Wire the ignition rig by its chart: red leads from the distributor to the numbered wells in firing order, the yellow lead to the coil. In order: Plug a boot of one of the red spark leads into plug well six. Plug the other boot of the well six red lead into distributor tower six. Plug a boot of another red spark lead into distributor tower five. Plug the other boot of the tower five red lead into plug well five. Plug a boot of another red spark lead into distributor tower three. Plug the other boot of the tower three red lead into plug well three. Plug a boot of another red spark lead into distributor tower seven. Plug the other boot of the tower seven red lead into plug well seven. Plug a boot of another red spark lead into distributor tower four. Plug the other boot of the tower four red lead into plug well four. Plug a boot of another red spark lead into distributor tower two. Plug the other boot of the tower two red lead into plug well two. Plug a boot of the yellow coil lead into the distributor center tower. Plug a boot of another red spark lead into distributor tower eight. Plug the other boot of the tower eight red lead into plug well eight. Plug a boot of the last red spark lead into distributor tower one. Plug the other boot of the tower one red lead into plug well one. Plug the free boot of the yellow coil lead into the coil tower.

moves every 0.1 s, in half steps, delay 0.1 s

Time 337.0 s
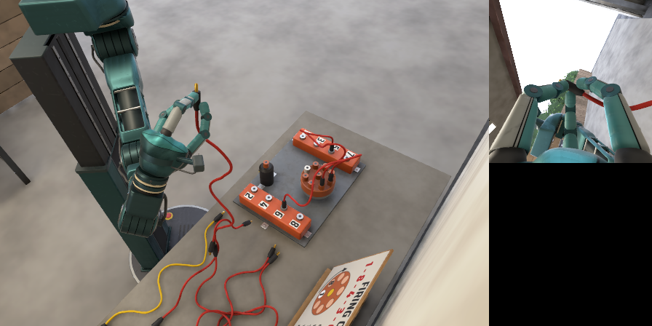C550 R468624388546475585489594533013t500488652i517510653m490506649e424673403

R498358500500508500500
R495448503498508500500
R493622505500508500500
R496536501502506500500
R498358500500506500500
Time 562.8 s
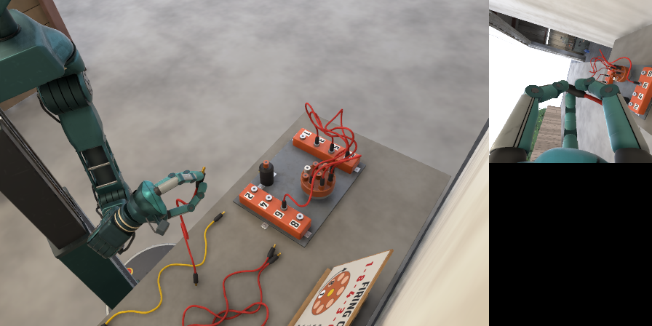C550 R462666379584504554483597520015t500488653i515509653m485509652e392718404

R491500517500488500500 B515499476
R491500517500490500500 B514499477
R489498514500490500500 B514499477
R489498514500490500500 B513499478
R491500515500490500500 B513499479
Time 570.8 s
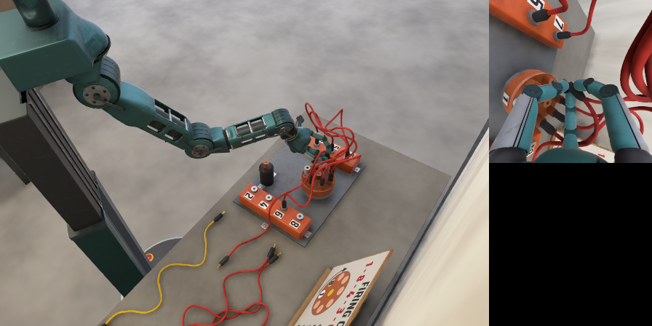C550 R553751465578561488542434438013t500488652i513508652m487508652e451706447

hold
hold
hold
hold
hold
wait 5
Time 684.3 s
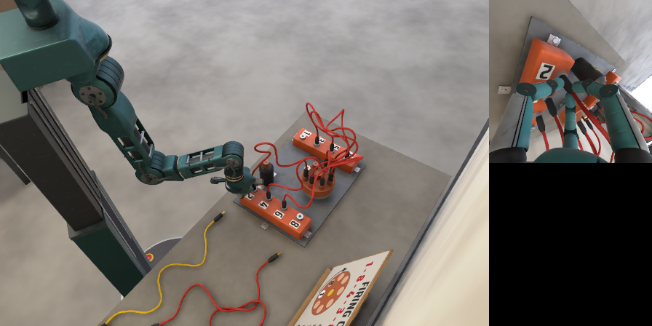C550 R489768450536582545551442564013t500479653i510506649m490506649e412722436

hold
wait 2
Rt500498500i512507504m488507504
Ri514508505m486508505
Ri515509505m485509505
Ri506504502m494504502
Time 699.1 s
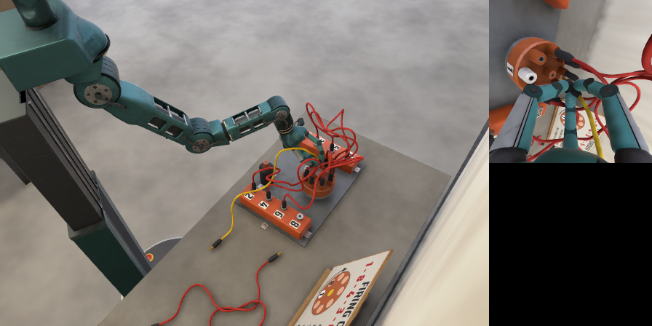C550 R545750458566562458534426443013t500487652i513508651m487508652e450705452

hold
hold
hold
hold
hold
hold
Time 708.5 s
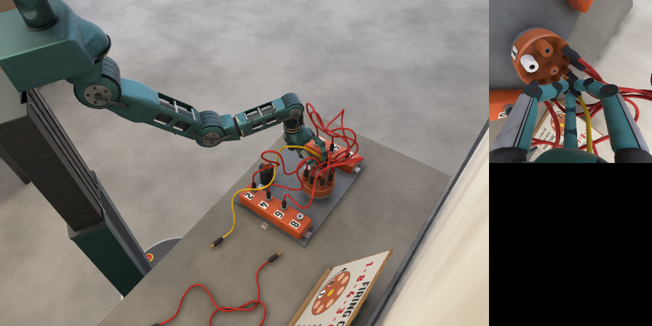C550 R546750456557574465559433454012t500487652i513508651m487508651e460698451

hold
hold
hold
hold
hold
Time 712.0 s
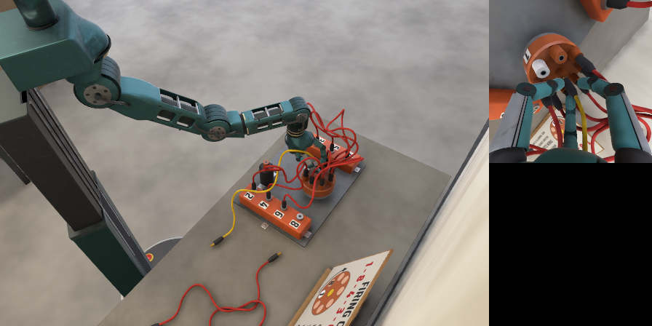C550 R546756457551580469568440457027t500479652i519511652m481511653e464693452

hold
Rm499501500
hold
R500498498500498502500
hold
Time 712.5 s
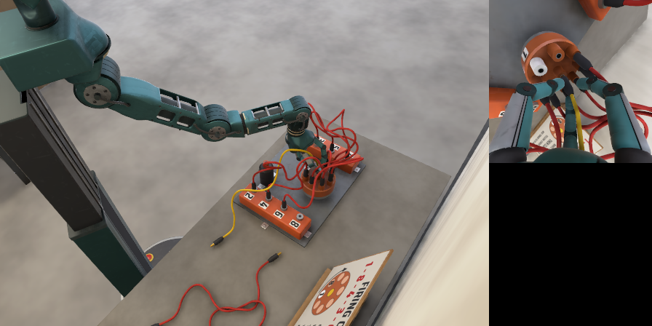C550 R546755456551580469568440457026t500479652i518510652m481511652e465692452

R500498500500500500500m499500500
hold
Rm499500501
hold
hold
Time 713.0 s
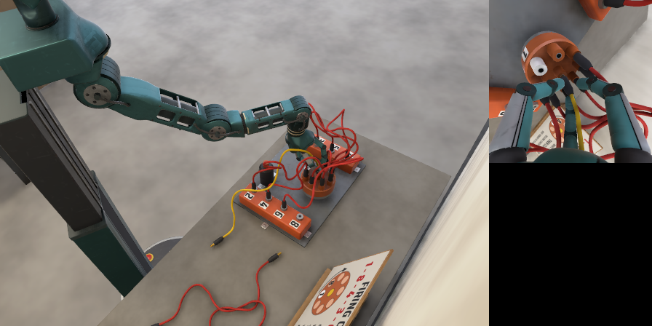C550 R546755456551580469568440457026t500479652i518510652m481511652e465692452

hold
hold
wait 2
Ri491495501m510494500
Ri481489489m519489489
Ri481489489m519489489
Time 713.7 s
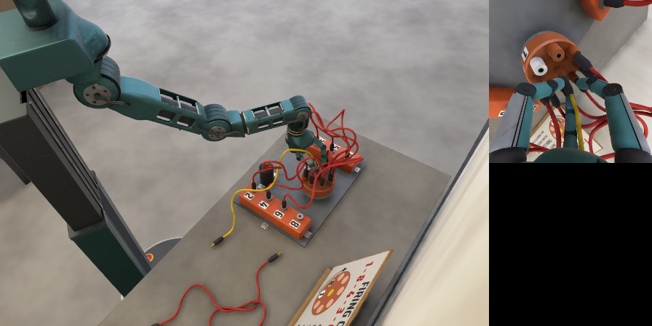C550 R546754456551580469568440457024t500479652i517510653m483510653e465692452

Ri482489487m519489488
Ri482490487m518490487
R495500503
Ri483490487
hold
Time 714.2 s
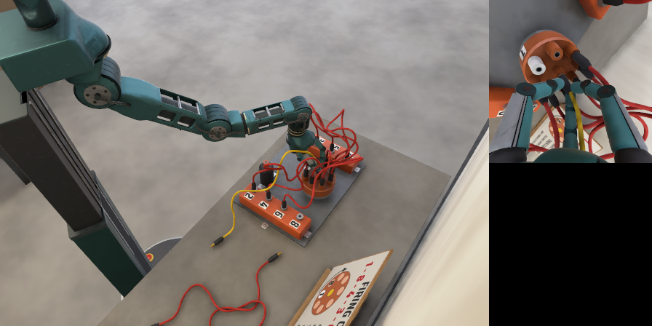C550 R547754456551580469568440457011t500479652i508505649m490506650e465692451

hold
hold
hold
hold
R500504502
R504510501
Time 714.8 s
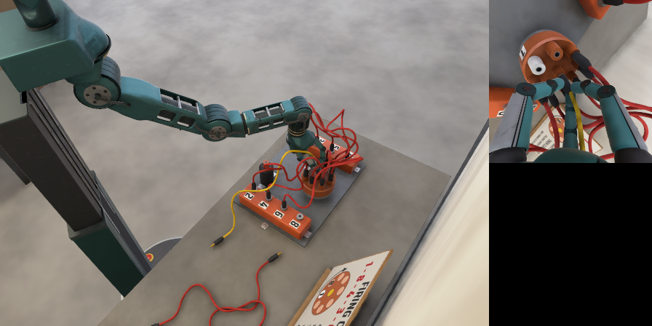C550 R547754456551580469568440457011t500479652i508505649m490506650e465692451

R506516499
R506524499
R504532499
R503538496
R503538496
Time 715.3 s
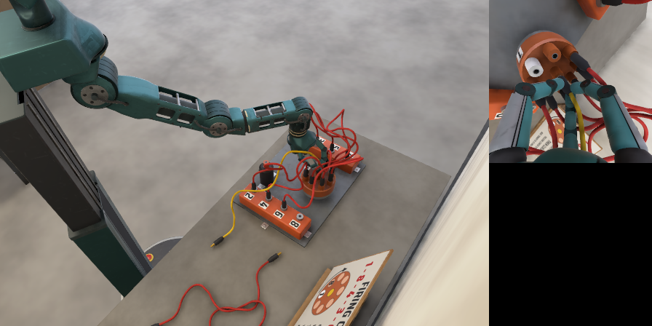C550 R548755456551580469567440457011t500479652i508504648m490506649e468688452

R500534498
R498522500
R496510501
R496506501
R495504503
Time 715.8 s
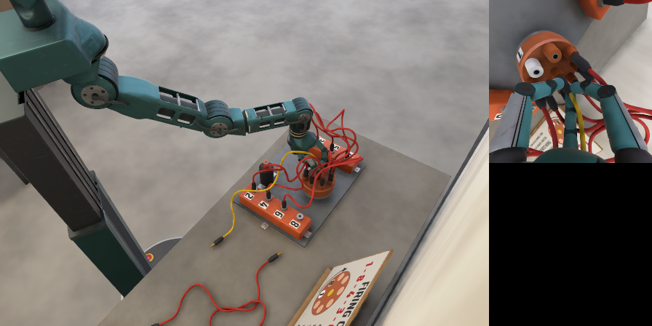C550 R548756456551580469568440457012t500479652i508504648m490506649e467689452

R493502503
hold
hold
hold
hold
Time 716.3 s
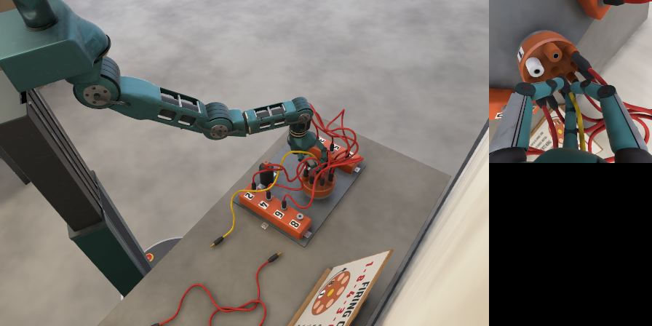C550 R548755456551580469568440457012t500478652i508504648m490506649e466690451

R498504502
R498504500
R498510500
R500518498
R499524494
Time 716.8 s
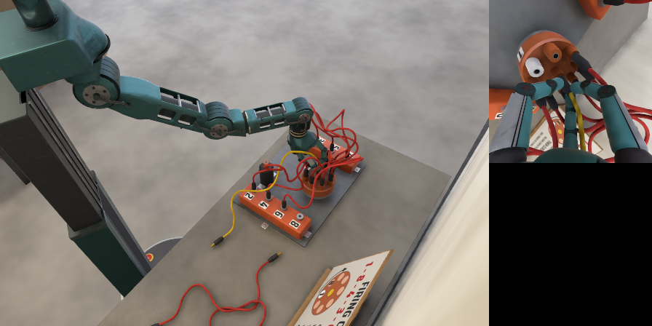C550 R548755456551580469568440457012t500478652i508504648m490506649e467690451

R498530491
R500532490
R501534492
R505532493
R507528495
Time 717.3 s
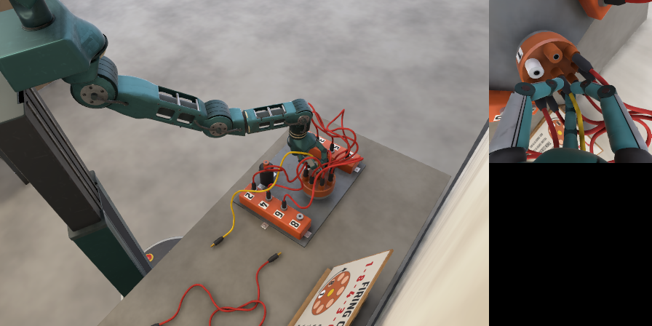C550 R548757455551580469568440457012t500478652i508504648m490506649e468689451

R506526501
R505526505
R503526505
R499526506
R495526503
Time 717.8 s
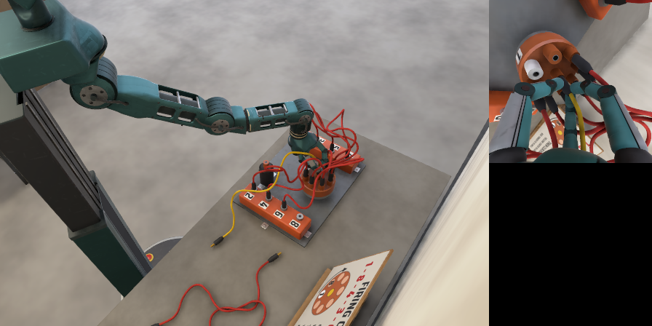C550 R548757455551580468568440457012t500478652i507504648m490506649e469686452

R492524500
R492514500
R494502501
R494498501
R496496501
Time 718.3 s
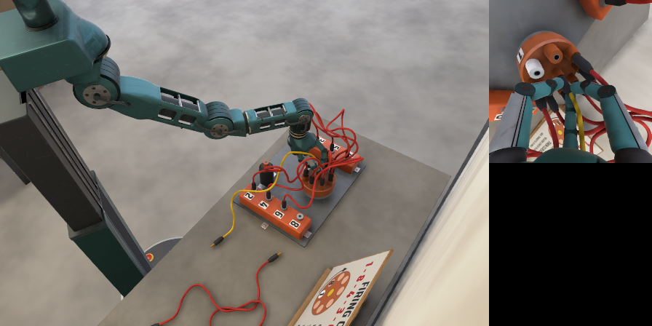C550 R548756456551580469568441457012t500478652i507504648m490506649e467690452

hold
hold
Rt500499500i504502501m497502501
Ri516509505m487507504
Ri518511505m485508504
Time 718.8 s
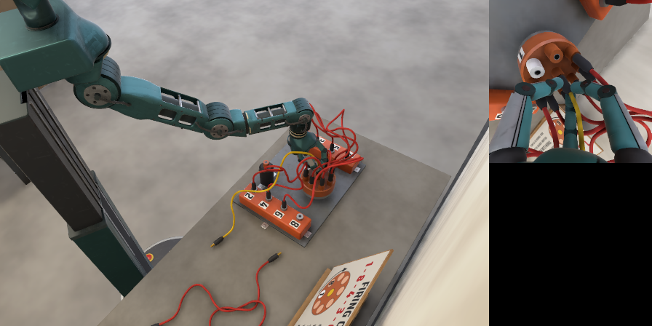C550 R548756456550581469568441457015t500477652i509505649m488507650e467690451

R498498502i516509504m486508503
Ri511506502
hold
Ri505503501
Ri504502501m497501500
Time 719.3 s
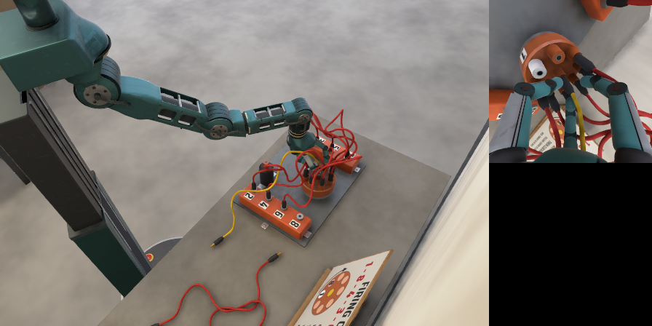C550 R547756456550581469568441457036t500477652i524514653m476514653e466691452

Ri503502501m498501500
Ri502501501m499500500
hold
R498494502i501501501m500500501
R484476509m501500500
R467458522i501500500
R446446539m501500500
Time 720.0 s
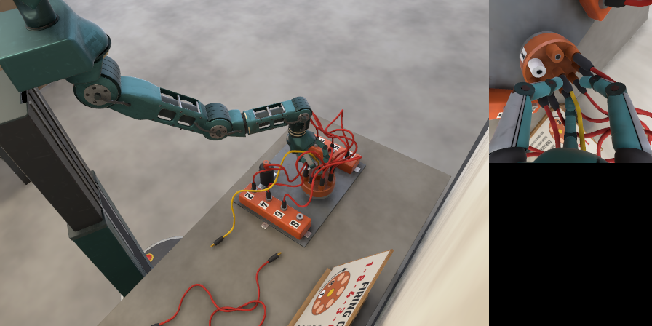C550 R546754457551580469568440457034t500477652i523513654m478513653e465692452

R429444552500502498500i498499499m501499500
R422454557506512489500i497498499
R420468558516522479500m501499500
R418476556528532481500
R417476552539538489500
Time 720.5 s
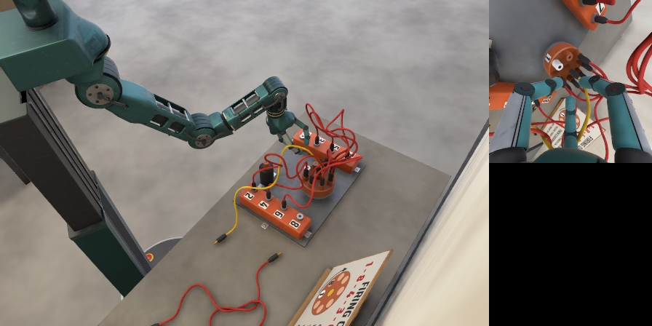C550 R529741470555578470559438449032t500477652i521512653m479512653e449705455

R418474546545540500500
R419476540547540509500
R423476530546542517500
R427478523543544522500
R429478509540546524500
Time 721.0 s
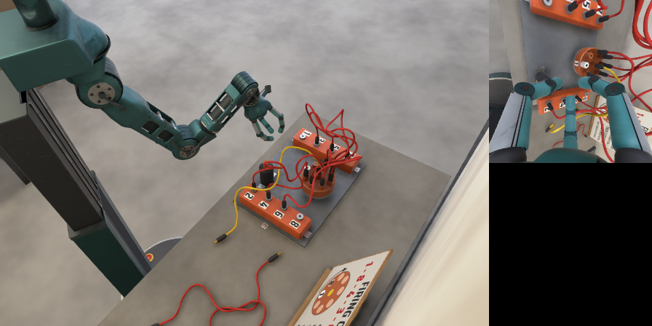C550 R508735481545587482534465413031t500477652i520512653m479512653e437713453

R430480493539550520500
R429482468539550511500
R429484446536550503500
R434486431536550501500
R441490422536548501500
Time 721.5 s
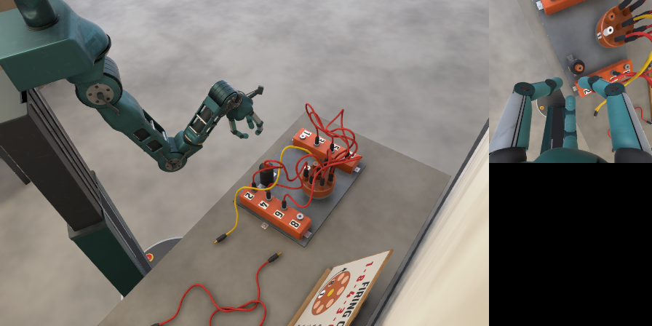C550 R489729477530595500495502400031t500477652i520512653m479512653e424719444

R454496420541540510500
R466500420548532515500
R474504420550532503500
R477510418545538490500
R473514416534546484500
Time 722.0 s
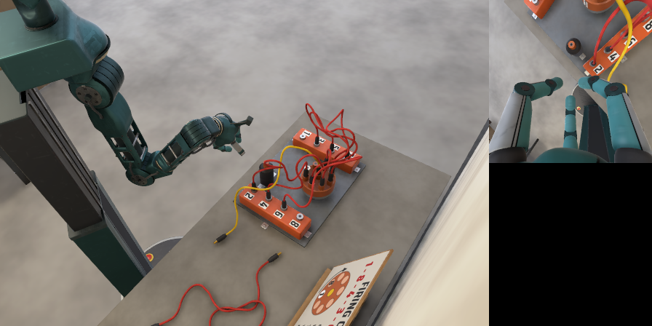C550 R477728457529592528460538417031t500477652i520512653m479512653e402722436

R470518413523552484500
R470522409512556488500
R473528403507558495500
R477536394510552500500
R483546387514542499500
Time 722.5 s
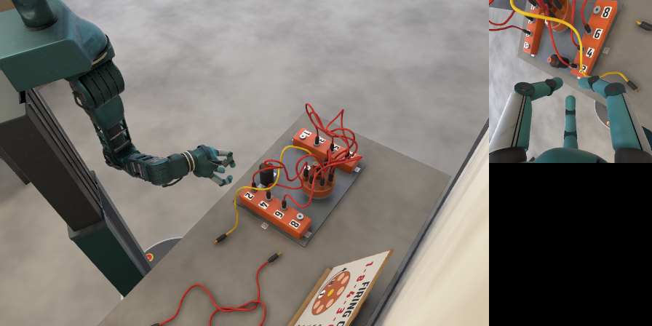C550 R470732434553580528435560453031t500477652i520512653m479512653e385719453

R496558381511526496500
R512566382507514497500
R529574389
R543580400
R559584413
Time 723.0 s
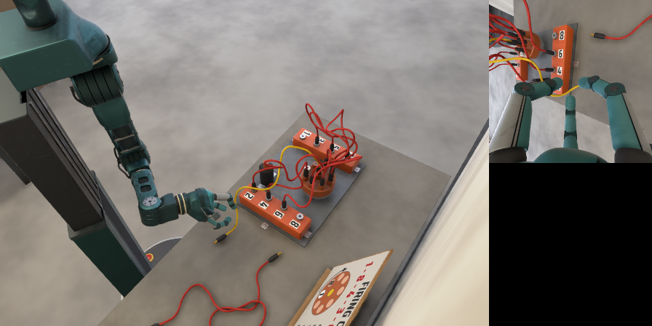C550 R471746404561576523429565474031t500477652i520512653m479512653e397722446

R571582428
R577578445
R574570463
R557562480
R536554494
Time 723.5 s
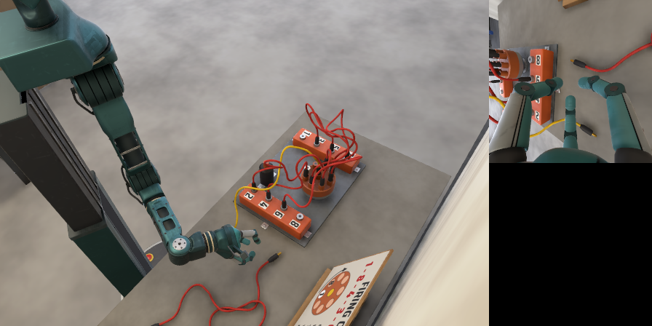C550 R489767387560576523428565474031t500477652i520512653m479512653e408721425

R518536501
R507520503
hold
hold
hold
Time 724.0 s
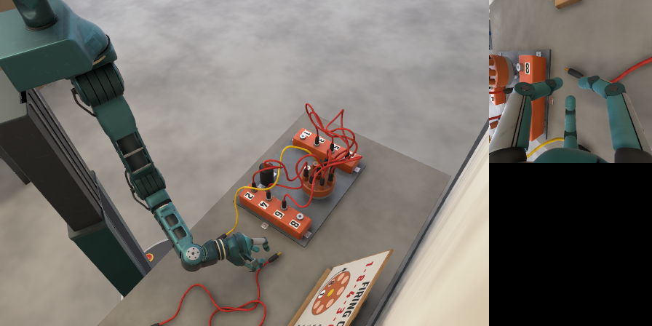C550 R494776386560576523428564474031t500477652i520512653m479512653e412720420

hold
hold
R514516503t500502499i498499499m503498498
R528532503t500508497i490494496m510494495
R536542503498502500500t500502499i498499499m503498499
R536544503t500507497i491495496m509495496
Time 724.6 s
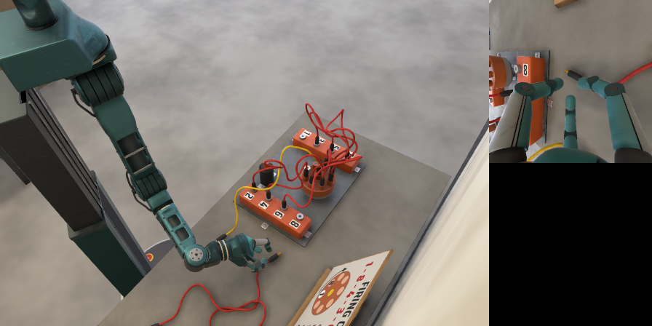C550 R497779387560576523428564474025t500479651i518510651m483510651e414720418

R528542505t500497502i503502502m496502503
R517534507t500502500i496498499m503498499
R509524506t500496502i505503503m495503503
R505516505t500498501
R504510503m495503502
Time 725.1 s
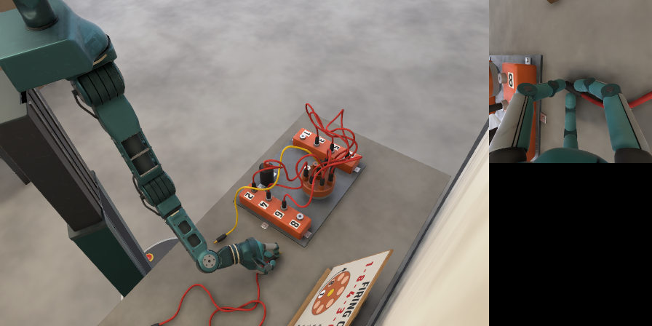C550 R503788388561576522428564474017t500482651i514508650m486508650e421717412

Rm495503503
hold
Ri503501501m497502502
hold
Rt500508500i491495500m509495500
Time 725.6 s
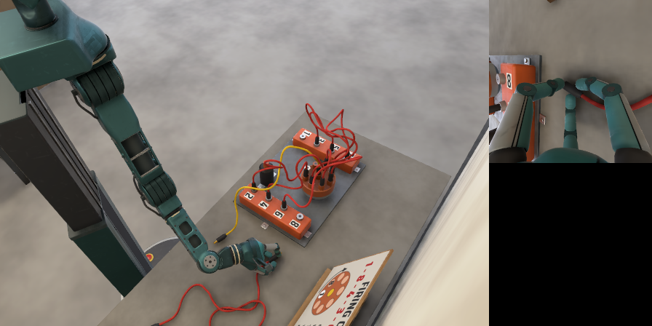C550 R503789388561576521428565474023t500479652i516509652m483510652e422716411

Ri484491493m516491493
Rt500507500m514492493
Ri487494493m512494493
Ri488494493m512494494
Rt500502500i488495494m512494494
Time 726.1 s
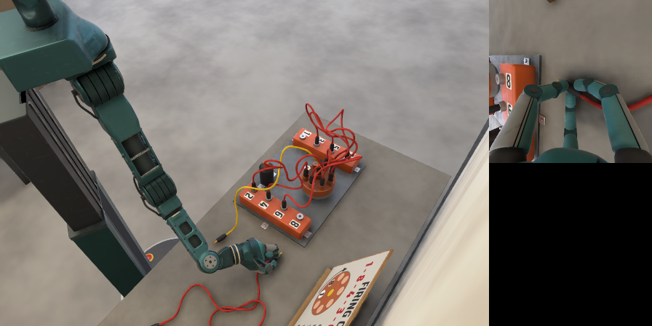C550 R503789388561576521428565474013t500487653i514508652m486508652e422716411

Rt500503500i488495494m512494494
hold
Rt500501499
hold
Rt500501498
Rt500502498
hold
Rt500503499
R500500502
R502498502
R502492502
